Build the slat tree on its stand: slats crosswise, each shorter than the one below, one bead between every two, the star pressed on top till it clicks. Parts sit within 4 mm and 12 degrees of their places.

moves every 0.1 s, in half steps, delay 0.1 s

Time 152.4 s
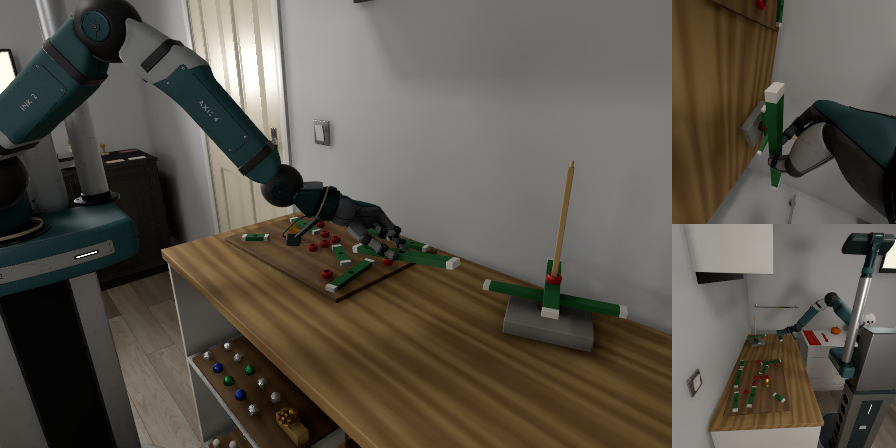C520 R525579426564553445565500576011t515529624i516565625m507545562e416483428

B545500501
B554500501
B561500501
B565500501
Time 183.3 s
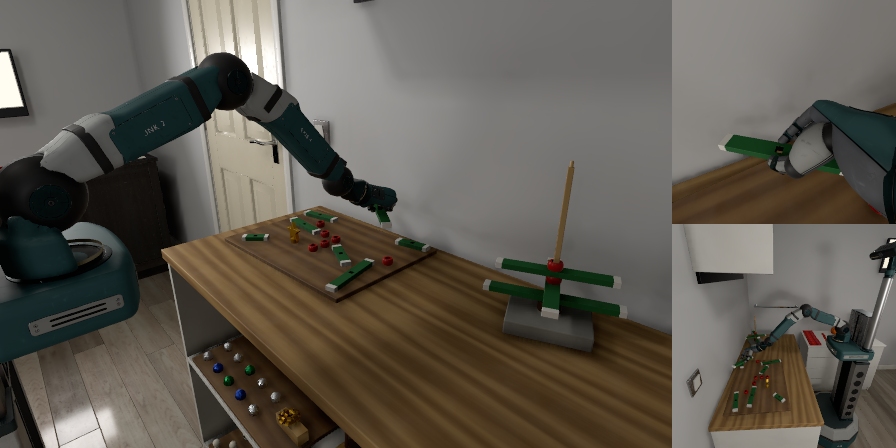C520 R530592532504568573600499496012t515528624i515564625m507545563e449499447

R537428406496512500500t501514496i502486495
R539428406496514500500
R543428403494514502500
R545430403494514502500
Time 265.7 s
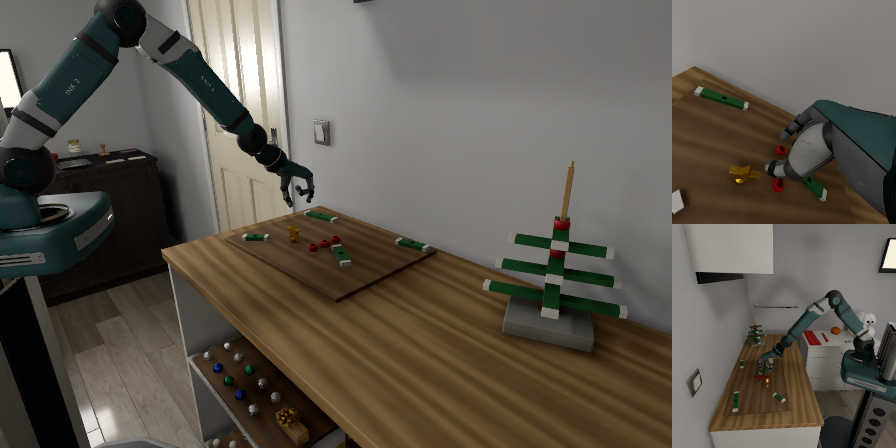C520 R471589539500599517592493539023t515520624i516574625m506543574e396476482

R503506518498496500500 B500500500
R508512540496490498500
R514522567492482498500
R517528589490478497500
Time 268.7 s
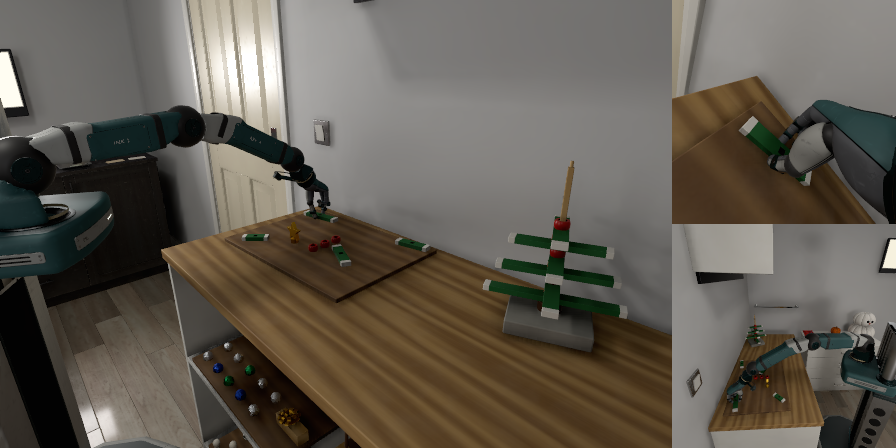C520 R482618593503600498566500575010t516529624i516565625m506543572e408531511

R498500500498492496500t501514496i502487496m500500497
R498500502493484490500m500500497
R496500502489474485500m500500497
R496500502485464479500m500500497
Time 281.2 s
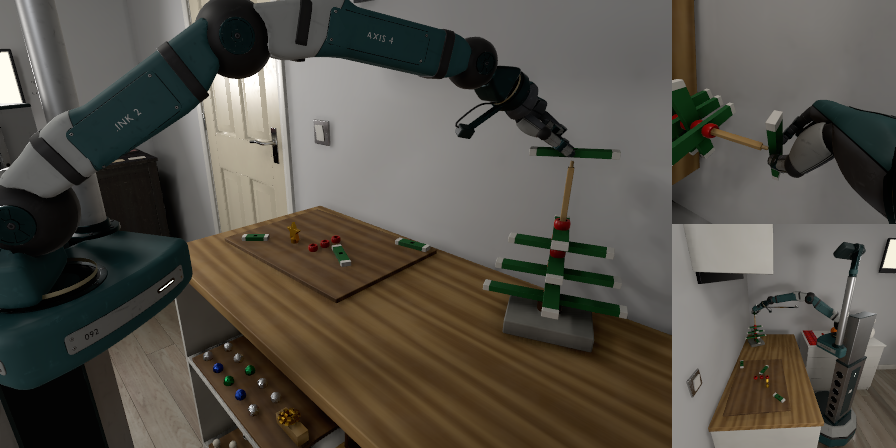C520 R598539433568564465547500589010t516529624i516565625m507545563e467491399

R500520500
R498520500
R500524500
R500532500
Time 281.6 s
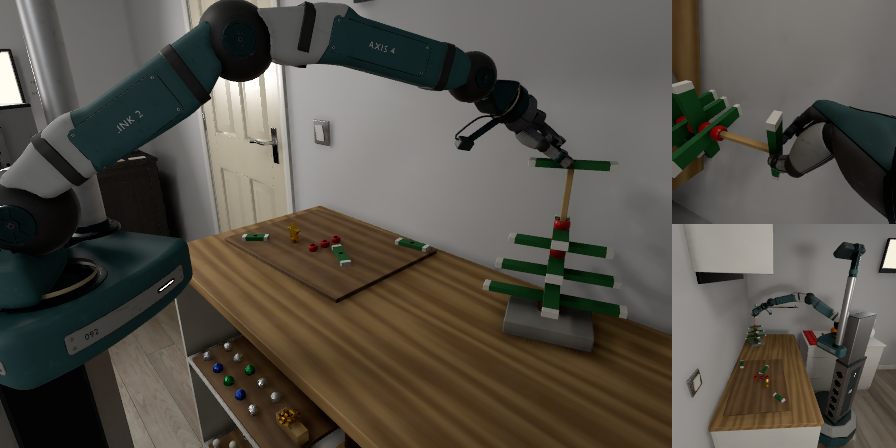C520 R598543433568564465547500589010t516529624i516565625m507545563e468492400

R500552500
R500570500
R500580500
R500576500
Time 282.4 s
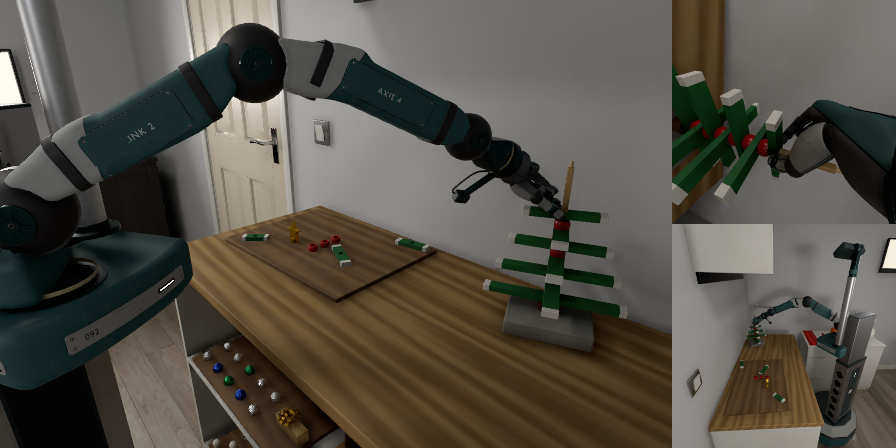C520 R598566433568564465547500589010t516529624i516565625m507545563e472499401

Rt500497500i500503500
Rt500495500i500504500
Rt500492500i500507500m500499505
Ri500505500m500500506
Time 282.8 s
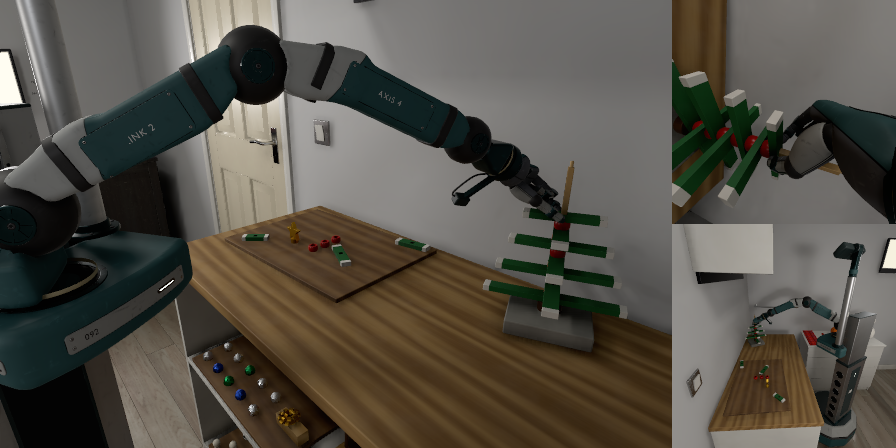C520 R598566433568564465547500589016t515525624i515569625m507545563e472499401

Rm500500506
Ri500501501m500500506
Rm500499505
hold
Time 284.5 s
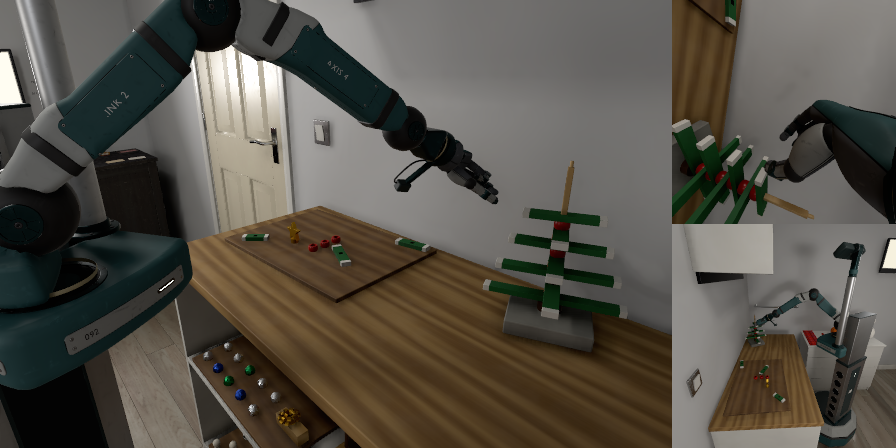C520 R568563454575562476531499595024t515520624i515574626m507544574e455480406

R402540572500482498500
R402540572498480498500
R402544572498480500500
R402544572500480500500
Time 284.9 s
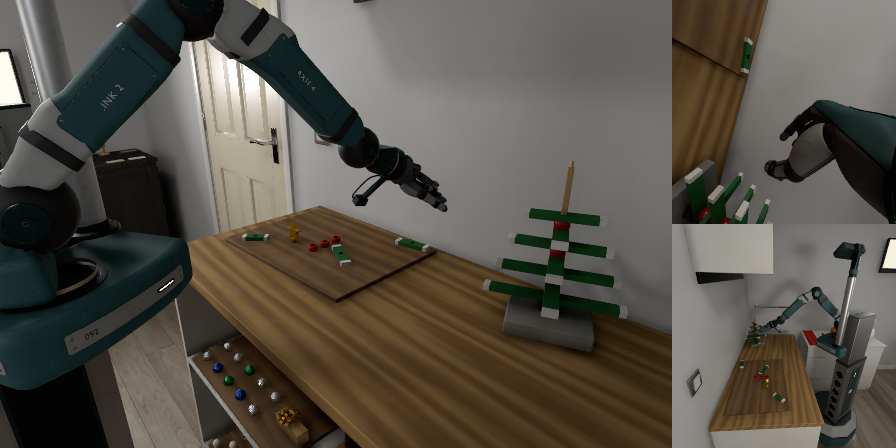C520 R547572469578561486518500598024t515520624i515574626m507544574e449478411

R402544572500480498500
R402544574500478498500
R400546574500478498500
R402546572500478498500
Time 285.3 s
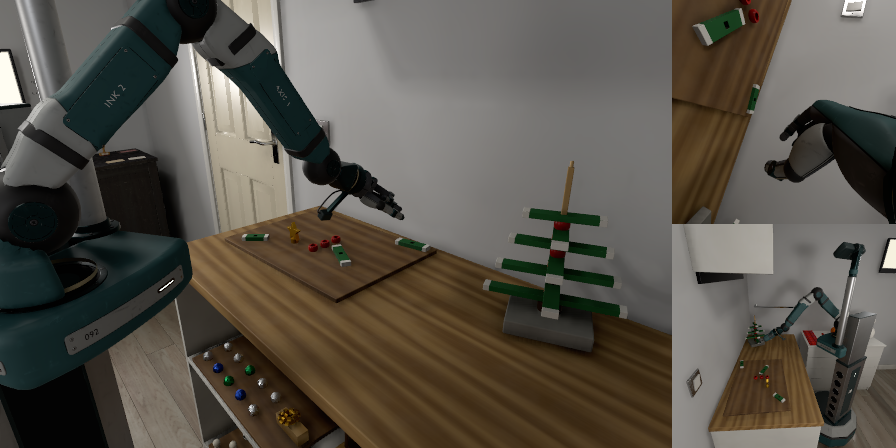C520 R527581484581559498502500600024t515520624i515574626m507544574e445479419

R402546572500478498500
R402546572500478498500
R400546572500478498500
R400546572502478498500
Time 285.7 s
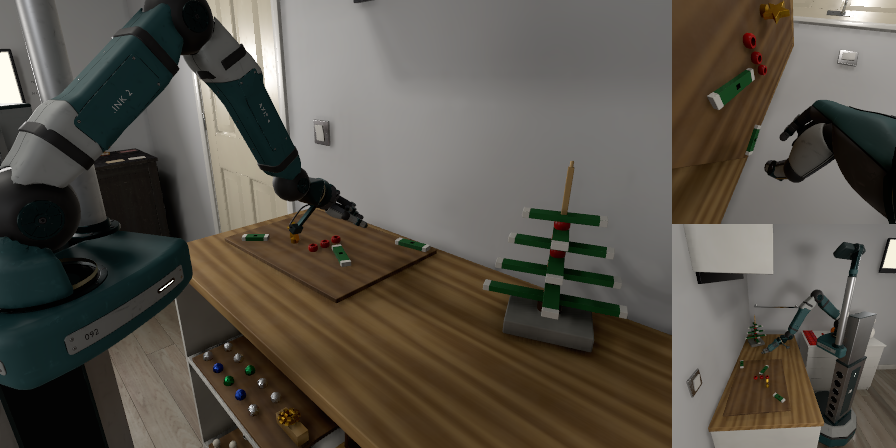C520 R506591499581558511486500599024t515520624i515574626m507544574e440483429

R400546572502478498500
R402546572500478498500
R404546570500478498500
R408544565502480498500
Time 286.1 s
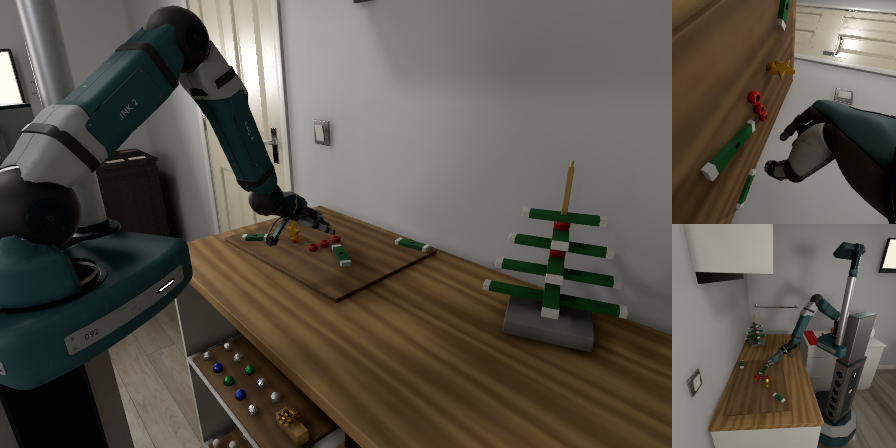C520 R486601514579557524470500595024t515520624i515574626m507544574e435490439

R425534552502484498500
R446522537500488500500
R469512520
R488504507500498500500
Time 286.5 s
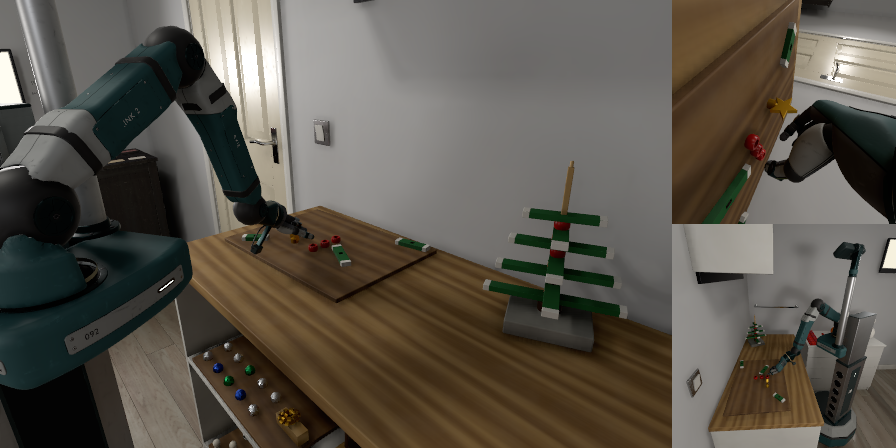C520 R475607523577556532462500592024t515520624i515574626m507544574e431495445

hold
hold
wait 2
R508512504500502502500
R516524507498504504500
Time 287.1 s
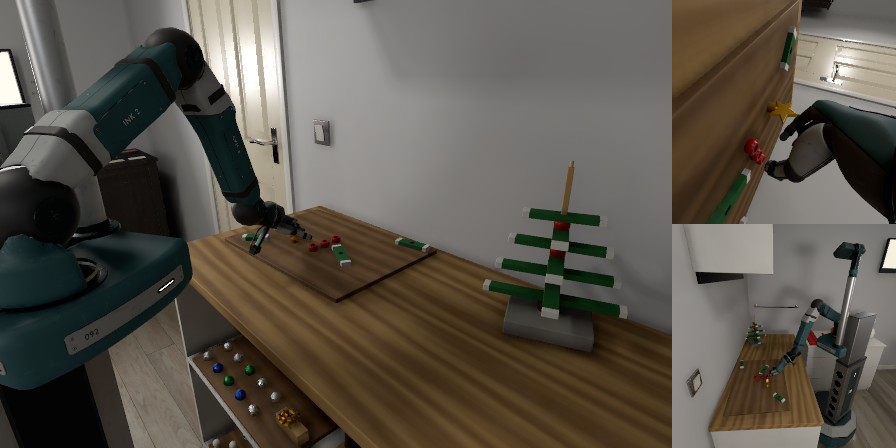C520 R474607523577556532462500592024t515520624i515574626m507544574e431496445

R521534509498504504500
R521538509498504504500
R512536503
R504528500
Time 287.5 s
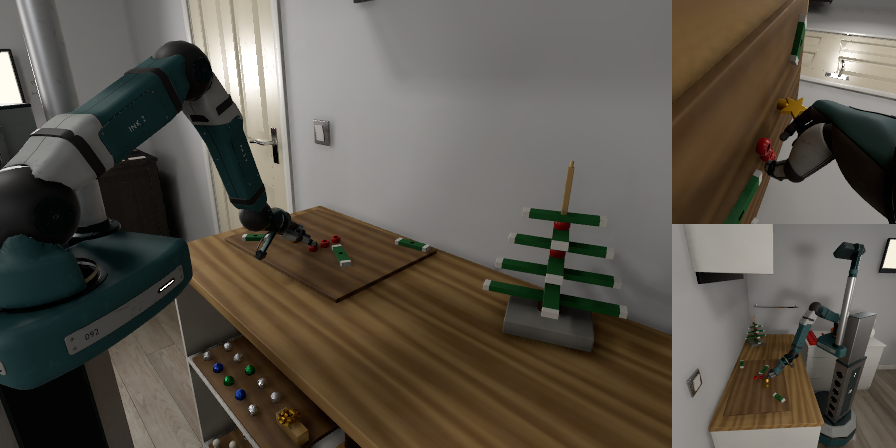C520 R479615525576559529464500593024t515520624i515574626m507544574e434502448

R500516500
R500508500t500505501i500493500
R500502500t500511501i500487500
Rt500511500
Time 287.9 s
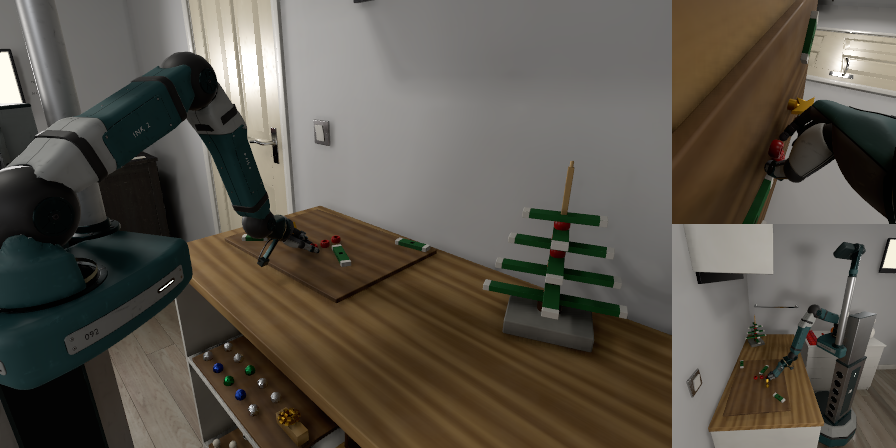C520 R479618525576559529465500593020t515522624i515571626m507544574e434504449

Rt500505500
Rt500503499i501495499
R500500500t501509497i502489496m500500498
Rt501516495i502484494m500500497
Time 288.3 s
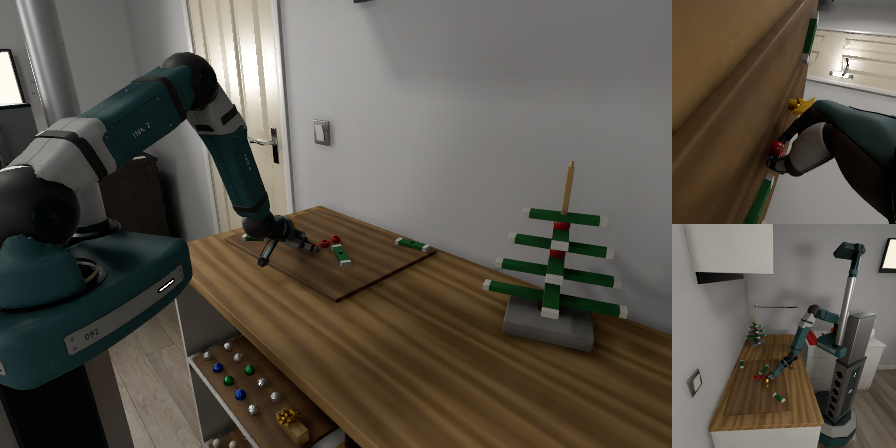C520 R479618525576559529465500593012t515526625i515564626m507544574e434504449

R500498498t501518495i502484494m500500497
R500484498i502485495m500500497
R502468498m500500497
R515456487500504500500t502517495m500500497
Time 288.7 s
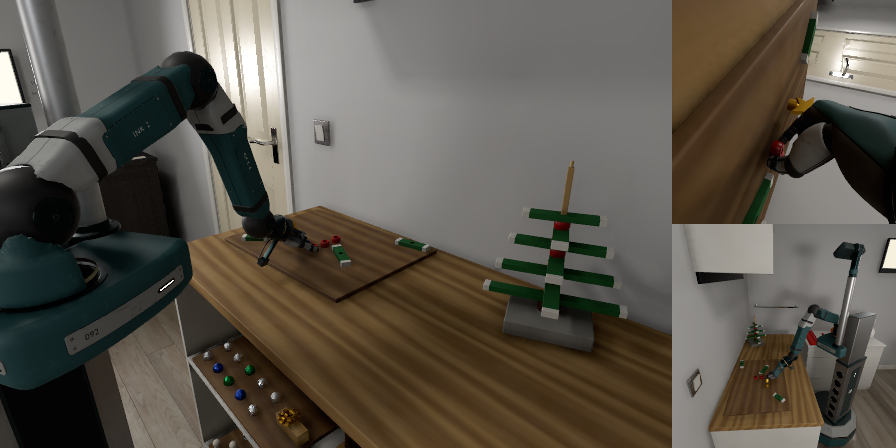C520 R479616525576559529465500593011t515527624i515562625m507544570e434502448

R533450474500508500500
R552444461500512500500m500500497
R567440450500514500500
R577436441500518500500
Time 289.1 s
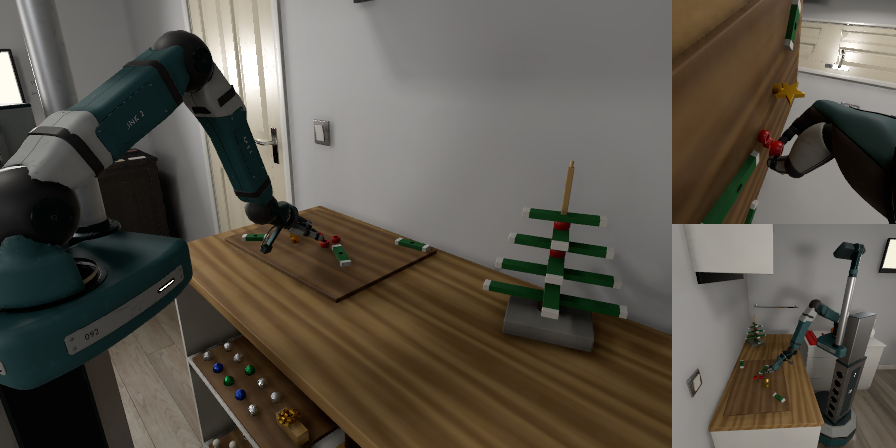C520 R487605518577559524470500596011t515527624i515563625m507544567e436492440

R584434435500518500500m500500497
R586434433500520500500
R588434433500520500500
R588434433500520500500m500501498
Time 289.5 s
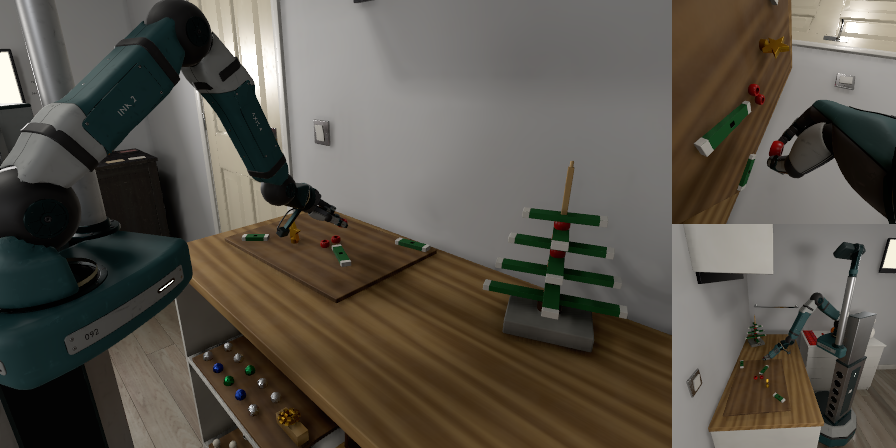C520 R504591505580559514484500599011t515527624i515563625m507544564e440483429

R588434433500518500500
R590436433500518498500
R590436433500518500500
R590436433500518500500
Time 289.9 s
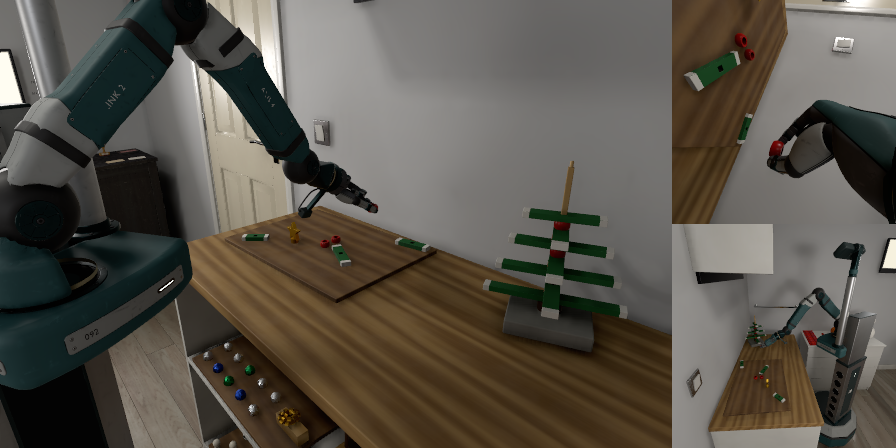C520 R523577491581559502497500600011t515527624i515563625m507545562e442476419

R588436431500518500500
R588438431500518500500
R590440431500518500500
R590440431500518500500
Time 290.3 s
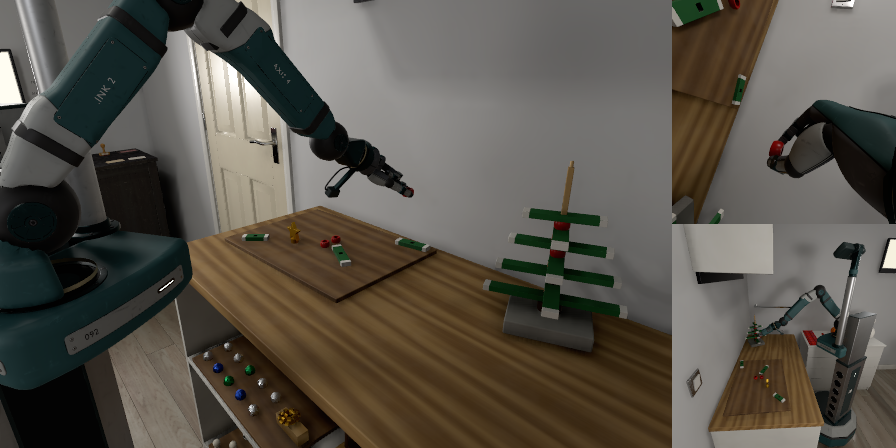C520 R541564477580559491511500599011t515527624i515563625m507545562e444474411

R590440429500518500500
R590442429500516500500
R590444431500516498500
R590446431500516498500
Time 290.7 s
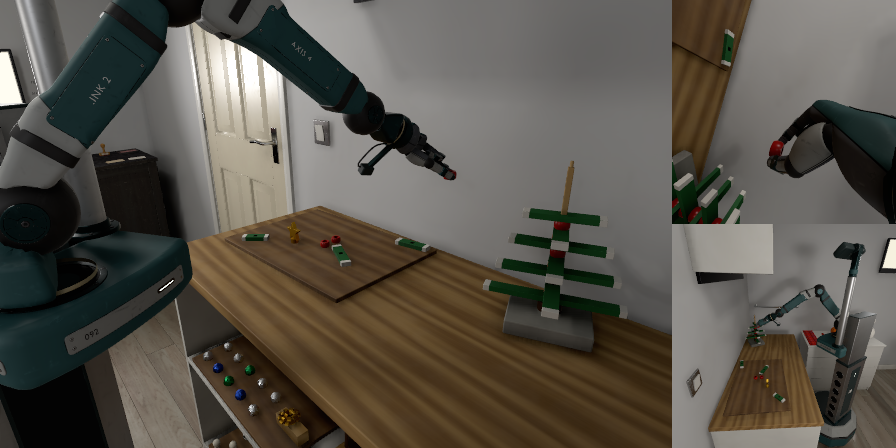C520 R560551462578559481524500597011t515527624i515563625m507545562e448474405

R592446429500516500500
R594450426500516500500
R594454426500516498500
R592462427500514498500
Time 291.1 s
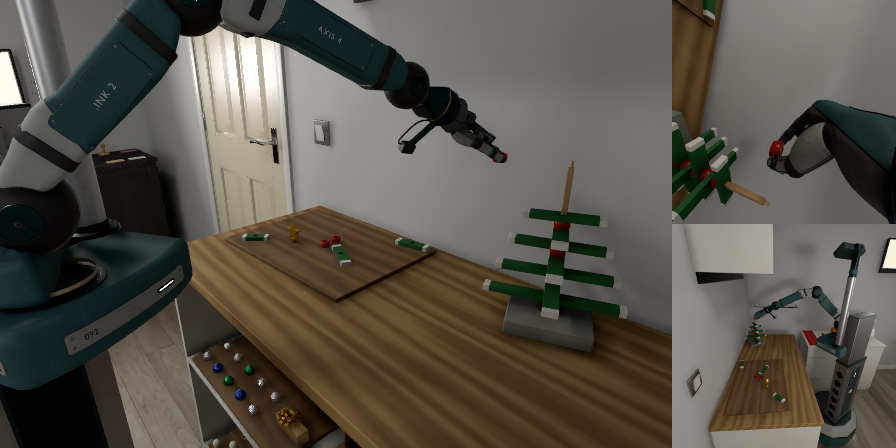C520 R580540447576559472535500594011t515527624i515563625m507545562e456479402

R588470431500514500500
R571484444500510500500
R550494459500506498500
R525498479
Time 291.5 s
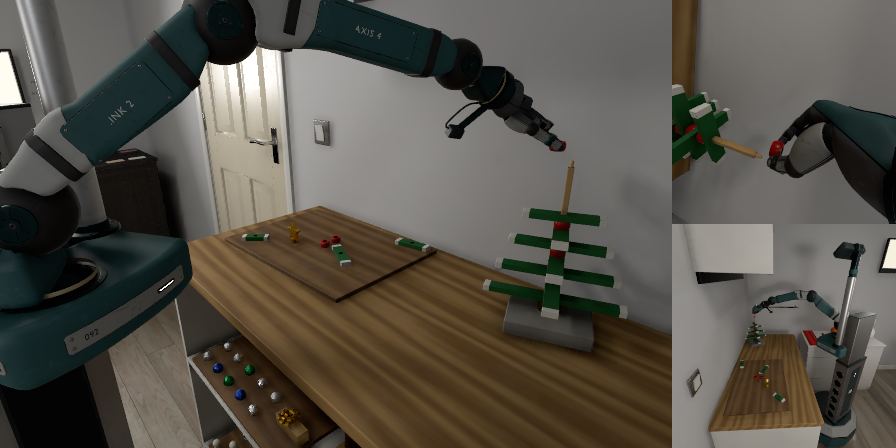C520 R597535435573559465543500590011t515527624i515563625m507545562e465489399

hold
R500500498500500500500
hold
hold
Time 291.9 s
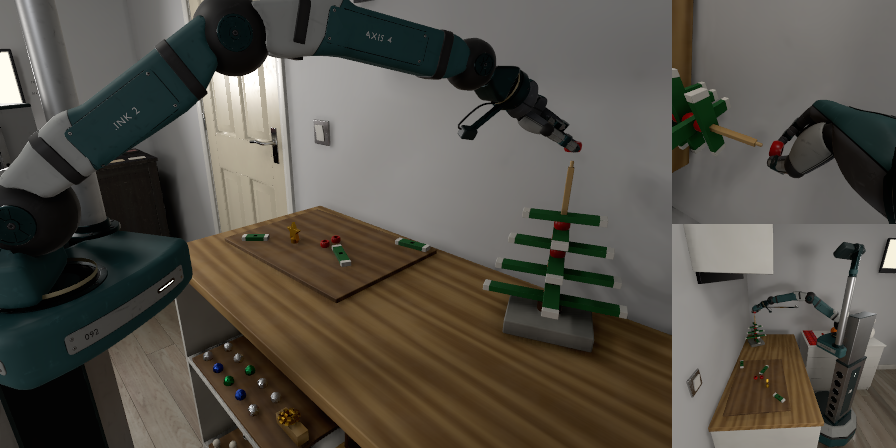C520 R599535433573559464544500590011t515527624i515563625m507545562e466490399

R502516500502500498500
R502530500504502498500
R502532498
R502524498
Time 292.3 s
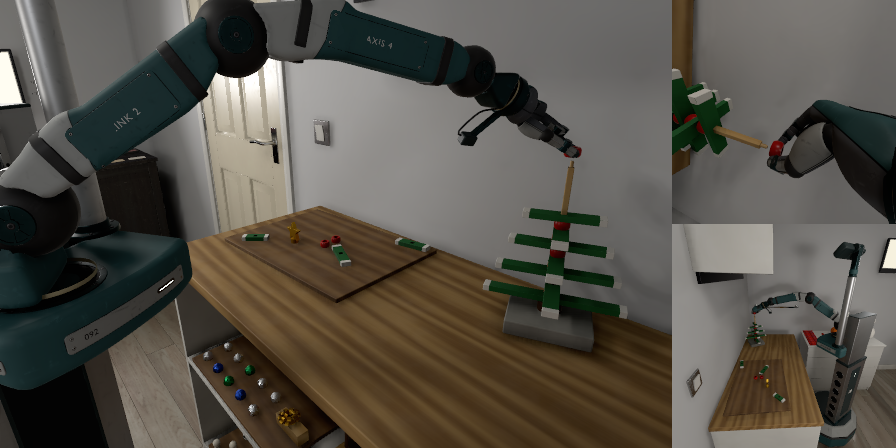C520 R599539433573559465545499589011t515527624i515563625m507545562e467491399

R500522500
R498526500
R500536500
R500550500
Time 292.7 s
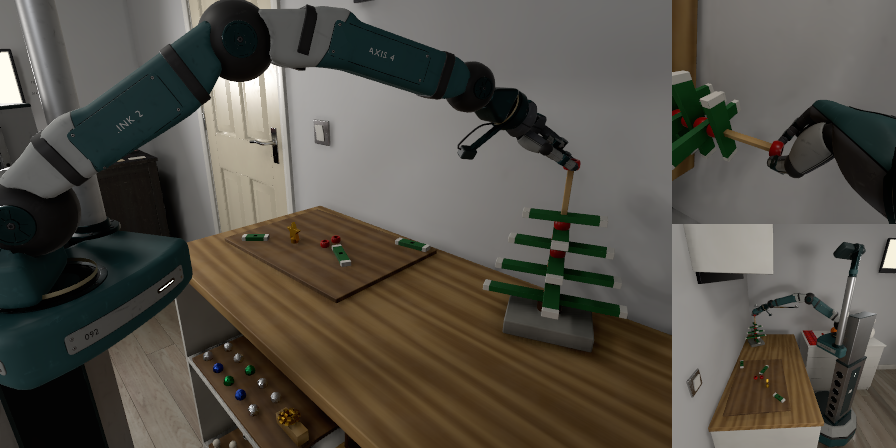C520 R599544433573559465545498589011t515527624i515563625m507545562e468492399

R500570500
R500582500
R500568500
R498544500t501512497i502488497
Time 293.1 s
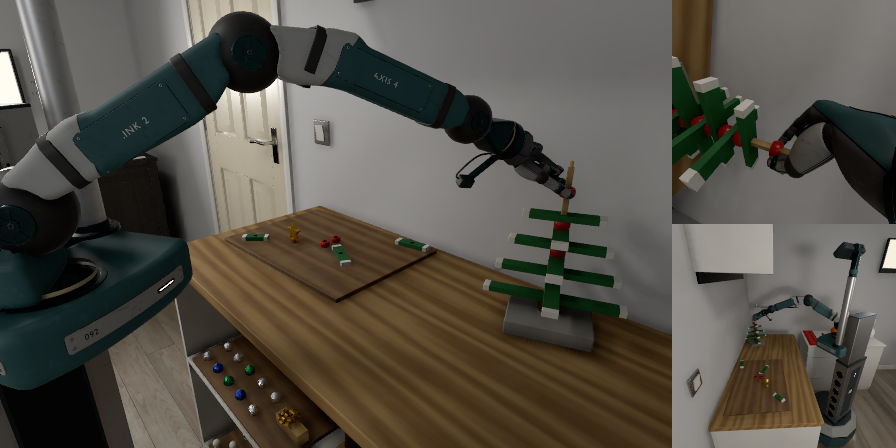C520 R599559433573559465545498589011t515527624i515563625m507545562e471497400

R498518500t501504499i501496499
Rt500499500i500501500
R500500500t500497500i500503500
Rt500495500i500505500
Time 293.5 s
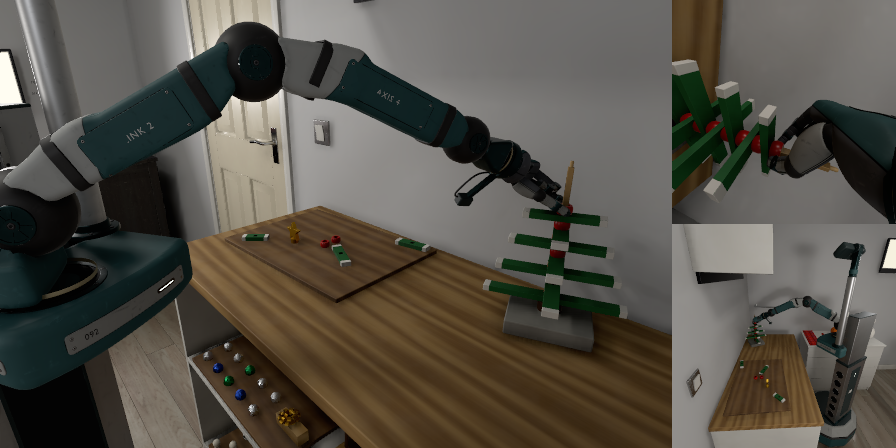C520 R599563433573559465545498589014t515526624i515565626m507545562e471498401

Rt500491500i500510500m500499505
Rt500495500i500508500m500499506
Rm499501507
Ri500501500m499500506
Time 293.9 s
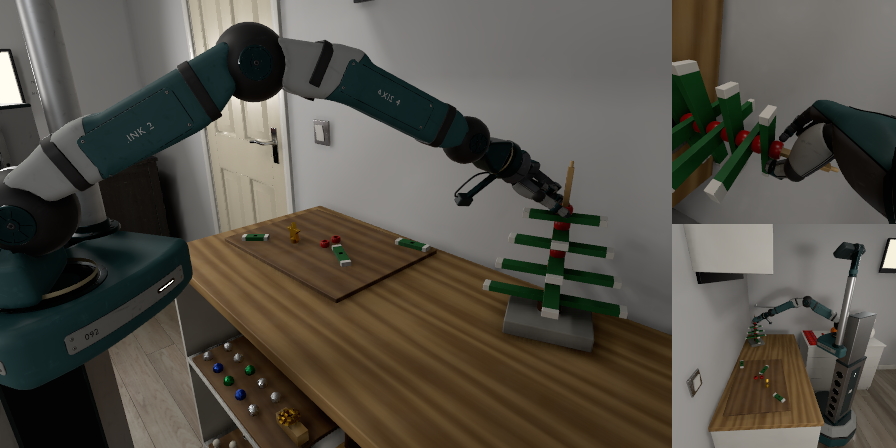C520 R599563433573559465545498589024t515519624i515574626m507544567e471498401

Rm500500505
Rt500501500m500500502
Rm500500502
hold
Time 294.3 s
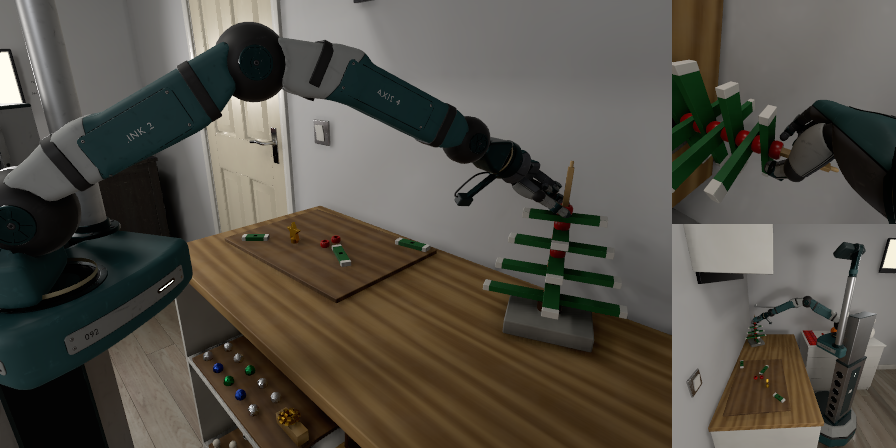C520 R599563433573559465545498589024t515520624i515574626m506544573e471498401

hold
R488486507500498500500
R475474513502498500500m500500501
R459470522508500504500
R450478531516504507500
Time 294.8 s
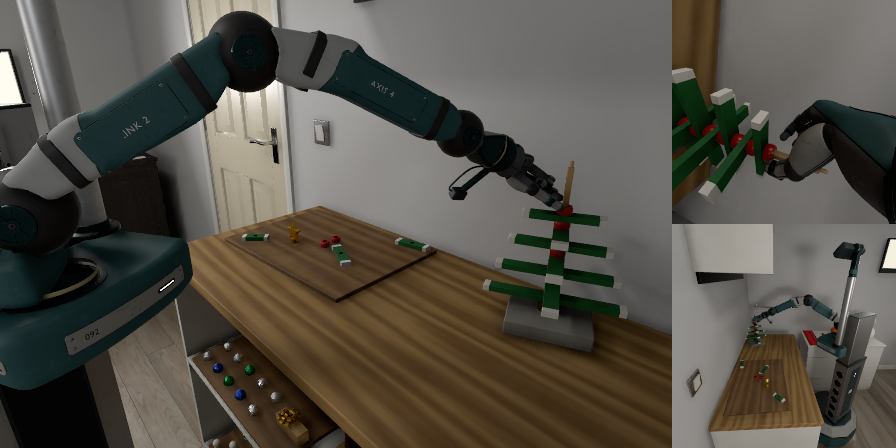C520 R594559436573560467544496590024t515520624i515574626m506544574e468492401

R444492539525508511500
R439504548531510514500
R427520556539514520500
R416534565545516523500
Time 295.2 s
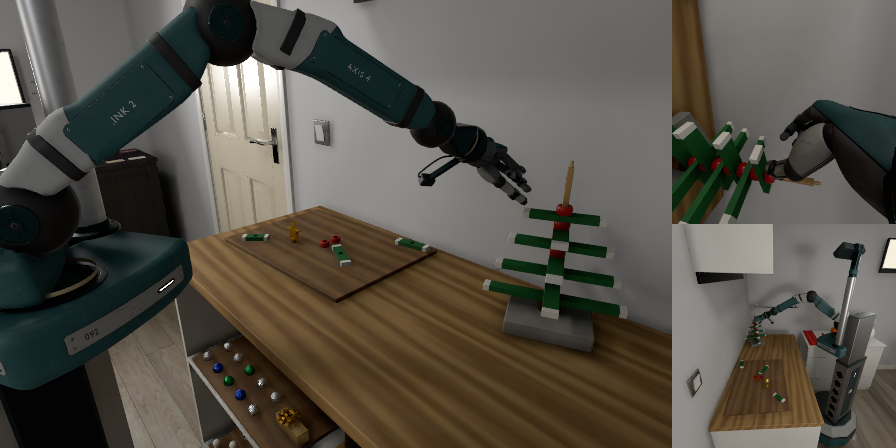C520 R581560446564574477552481584024t515520624i515574626m506544574e461485403

R410542567548516525500
R408546569546516525500
R408550569546516527500
R410552569546518529500
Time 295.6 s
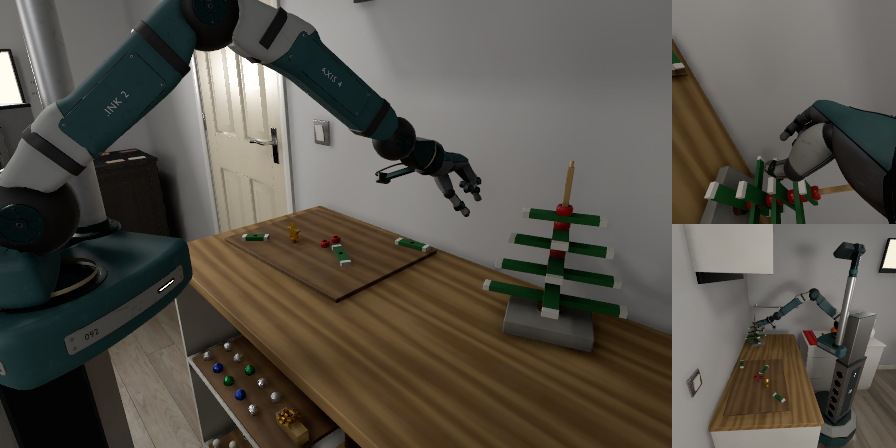C520 R560570461547588498566466567024t515520624i515574626m506544574e455481407

R410554569544518530500
R410554569542516530500
R410554569540516532500
R410554569540516532500
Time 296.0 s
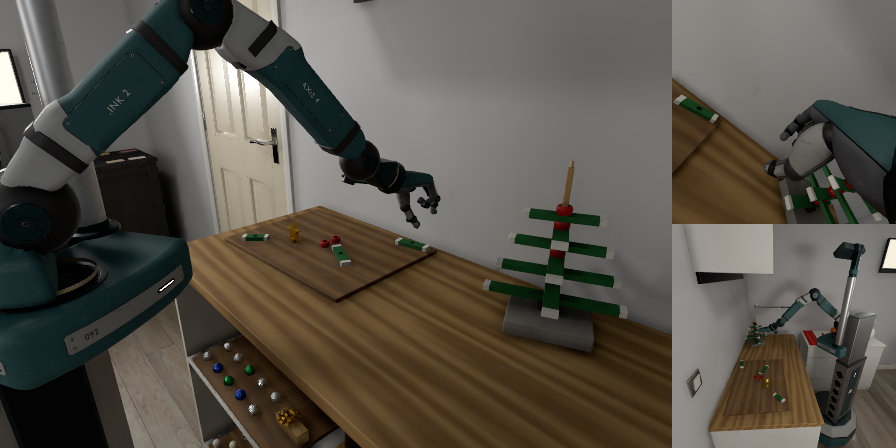C520 R541582476527594522581465547024t515520624i515574626m506544574e452481413

R410556571540516534500
R410556571538516534500
R408558569536516536500
R408556569536516536500
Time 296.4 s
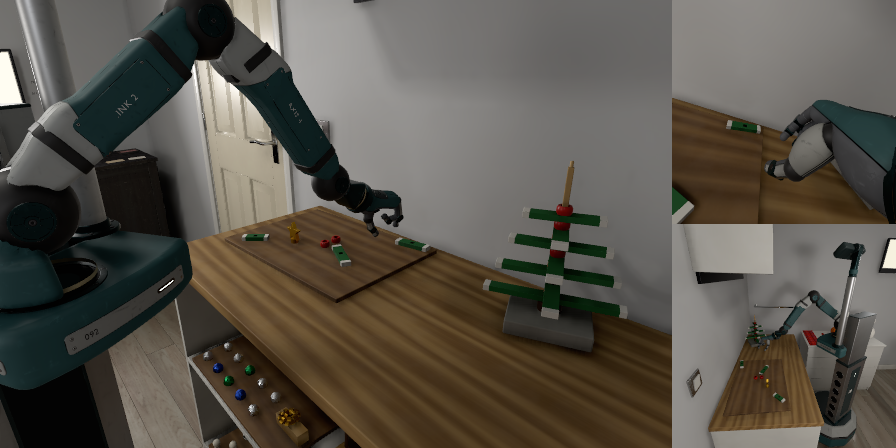C520 R521594491508588546593477527024t515520624i515574626m506544574e450485422

R410556567534516536500
R416554565530514534500
R433544552522510527500
R452530537515508519500
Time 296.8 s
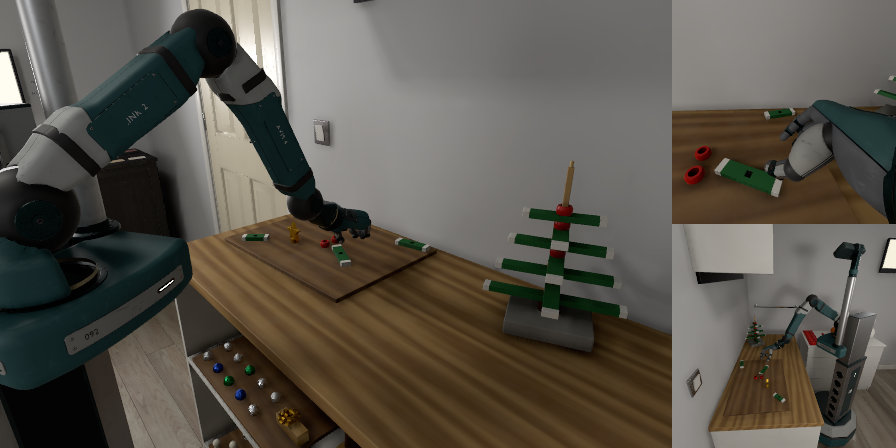C520 R503605504494577563599496514024t515520624i515574626m506544574e448492431

R473514520509504512500
hold
hold
hold
R498512508
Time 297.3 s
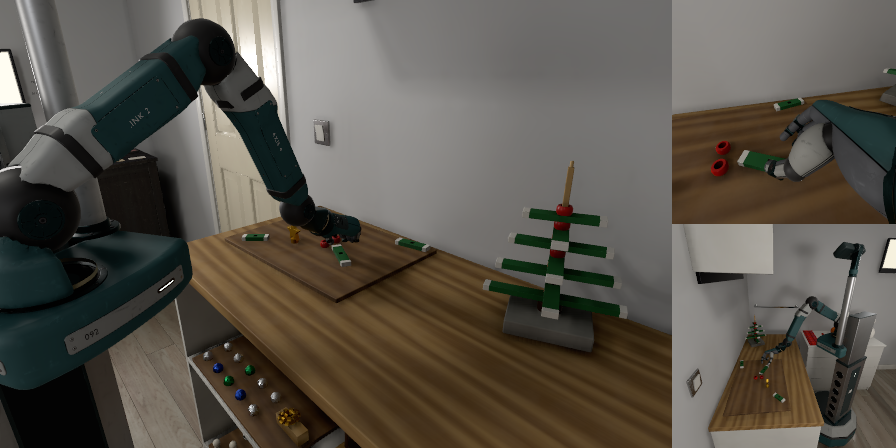C520 R500607507492574566599500512024t515520624i515574626m506544574e447493433

R497524514500498500500
R497536518500496500500
R497540518
R499538510
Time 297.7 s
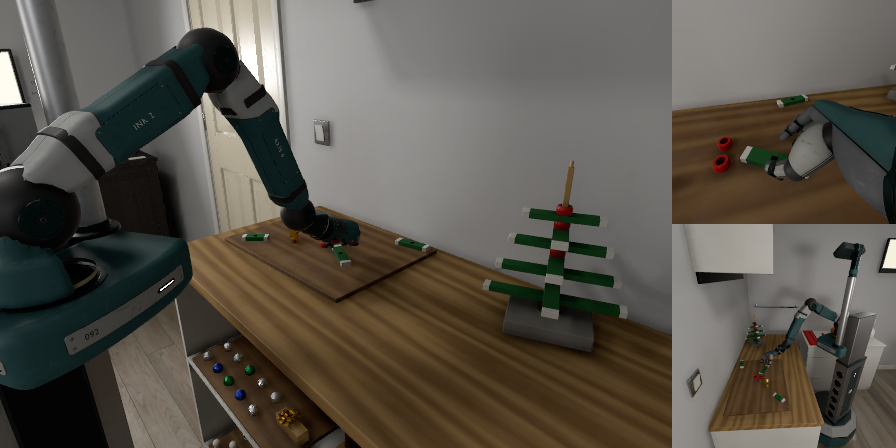C520 R499612510490575566599500514024t515520624i515574626m506544574e449499437

R500528504
R500516500
Rt500506500i500493500
R500502498t500512500i500487500
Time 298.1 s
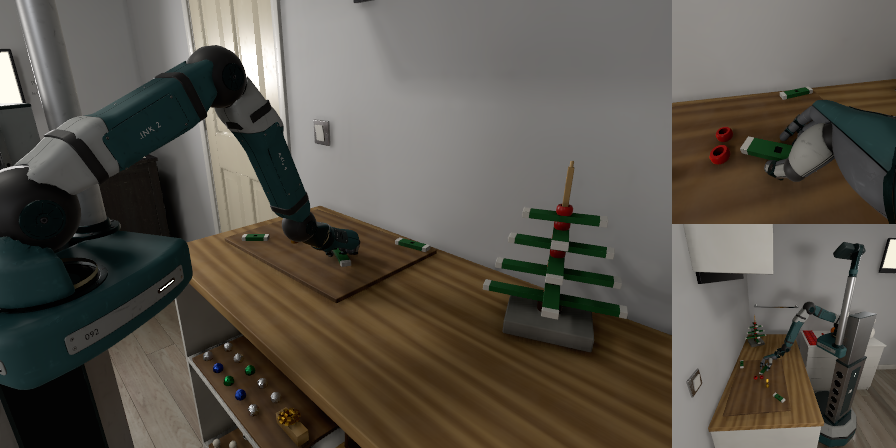C520 R499617511490574566599500514024t515520624i515574626m506544574e449503438

R500502498t500512500
Rt500504499i500495499
Rt501509498i502491497m500500497
Rt501514496i502485495
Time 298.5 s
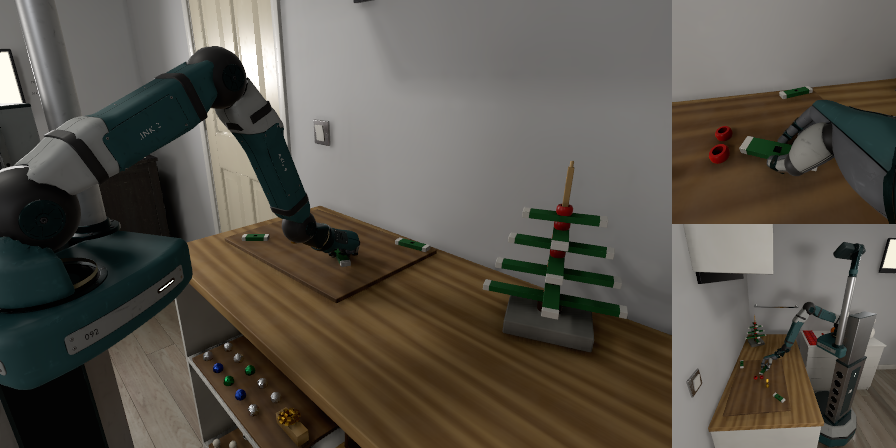C520 R499618511490574566599500514012t515528625i515565626m506544574e450503438

Rt501516495i502485495m500500497
R500498500t501517495i502485495m500500497
R500484500m500500497
R504466498m500500497
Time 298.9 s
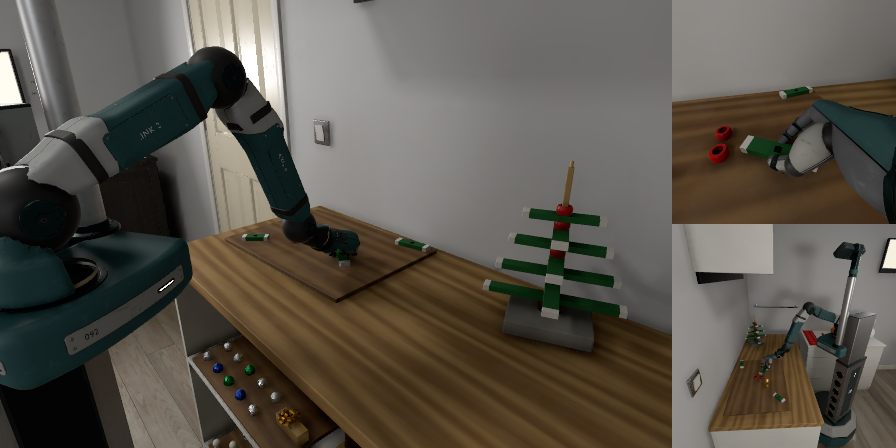C520 R499617511490574566599500514010t515529624i515564625m506544570e449502438

R517450485500504500500m500500497
R532442472500508500500
R552434457500512500500m500500497
R565428446500514500500
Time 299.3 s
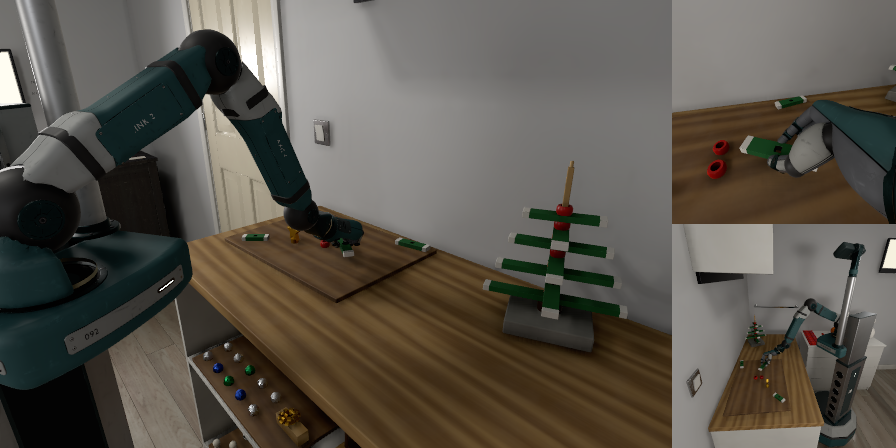C520 R504607507493574567599500510010t515529624i515564625m506544567e449493431

R575422438500516500500m500500497
R578420433500518500500
R580422431500518500500
R582424431500518500500
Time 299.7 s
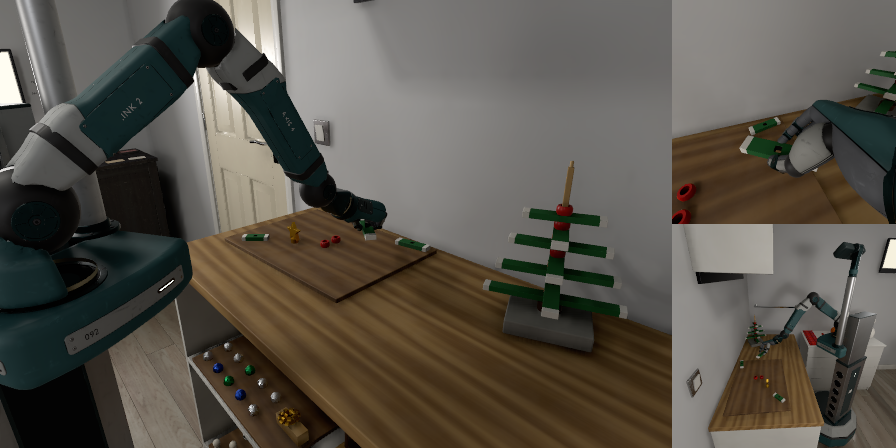C520 R520590494501574567600500498010t515529624i515564625m507544564e449483420

R584424431500518500500
R584422429500518500500
R584424429500518500500
R584424429500516500500
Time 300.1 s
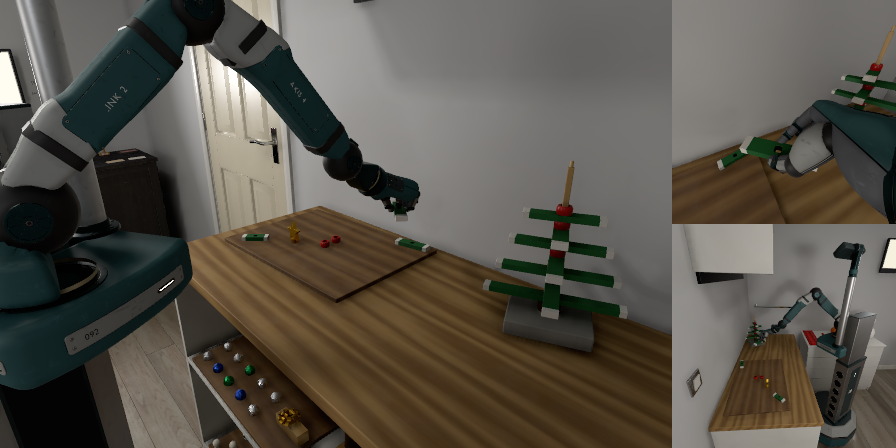C520 R538574480510574567599501485010t515529624i515564625m507544564e449477410

R584426429500516500500
R584428427500516500500
R586428427500516500500
R586430427500516500500
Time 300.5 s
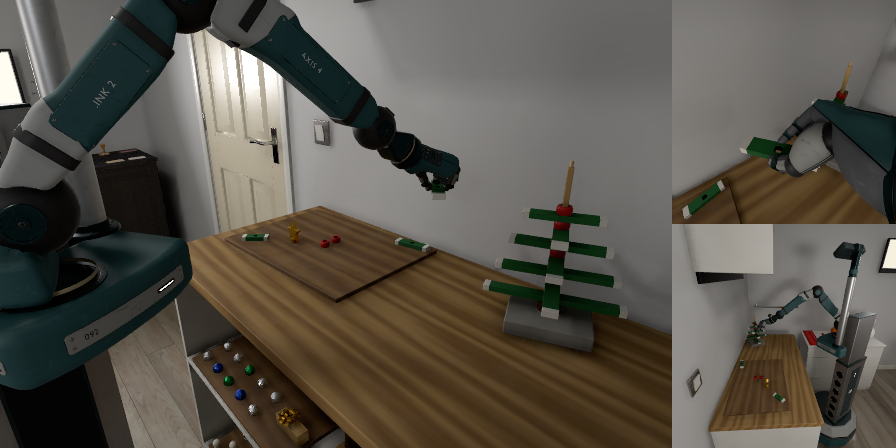C520 R556558466518574565596501473010t515529624i515564625m507544564e451475403

R588434425500516500500
R588436425500516500500
R590438423500516498500
R592444421500516498500
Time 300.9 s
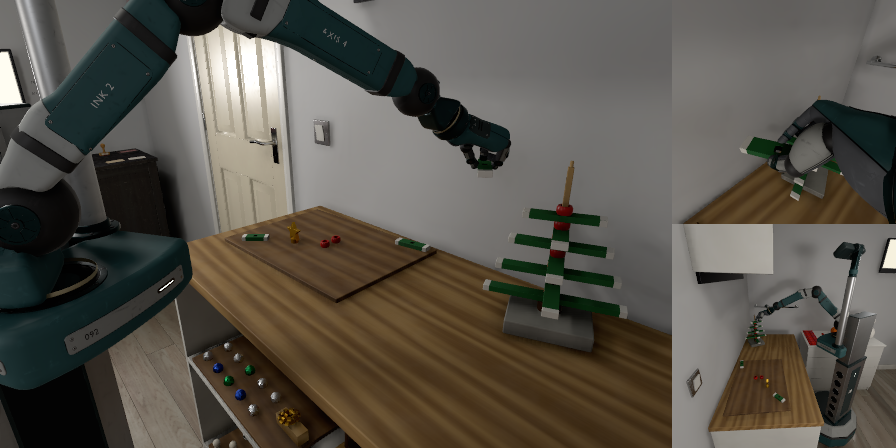C520 R575544451525574562592501462010t515529624i515564625m507544564e457479398

R592452421500516500500
R590462425500514500500
R573480438500510498500
R550496455500508498500
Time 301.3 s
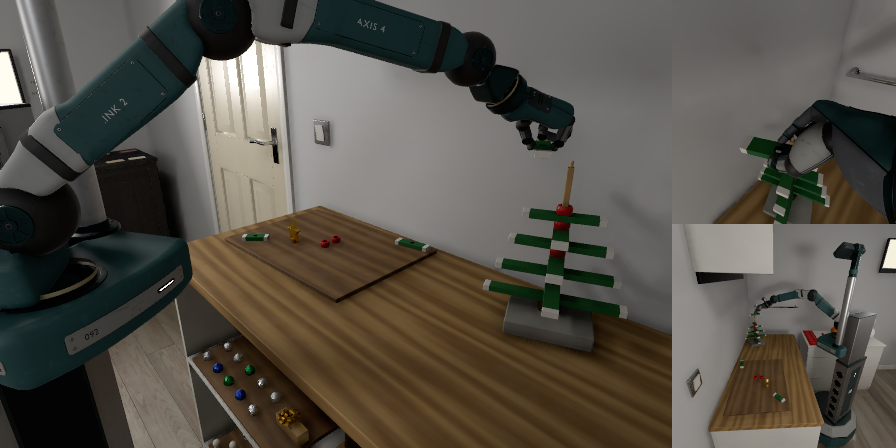C520 R594535435531574559588502452010t515529624i515564625m507544564e467489395

R525500475
hold
hold
hold
